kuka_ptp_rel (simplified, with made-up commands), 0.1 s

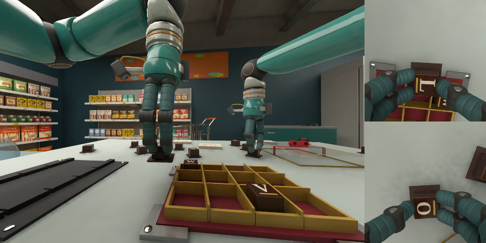R joints 126 39 -88 66 104 -86 77, 612 -46 30, 1 0 -100, 91 -41 1, 22, tips 0 -20 145, 12 20 146, -12 20 146. L joints 119 69 -66 134 -72 94 112, 357 133 76, 1 3 -100, 94 33 2, 22, tips 0 20 144, 12 -19 146, -12 -19 146. Torso joints 364. Base. Head 20 0. Camera 177 31 109, 94 35 0, 35 -94 0

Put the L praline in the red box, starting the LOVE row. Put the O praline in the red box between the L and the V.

R: GRIP(7.2)
L: PTP_REL {A1 0.82, A2 -3.33, A3 -0.09, A4 0.36, A5 -0.37, A6 -0.58, A7 2.31}
L: GRIP(7.1)
